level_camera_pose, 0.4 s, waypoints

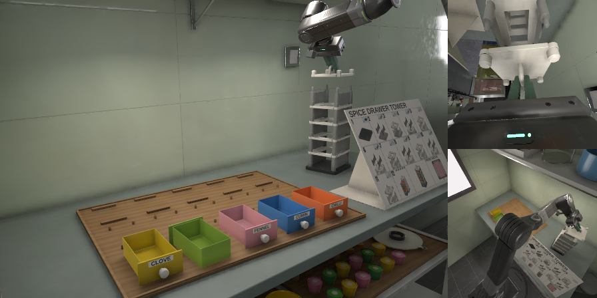R 398 28 1333, 46 72 52, -75 0 66, 8. Base. Camera 410, -1 24 97, 100 3 0
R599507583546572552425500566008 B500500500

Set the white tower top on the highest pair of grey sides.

R601511584547572551426500568000
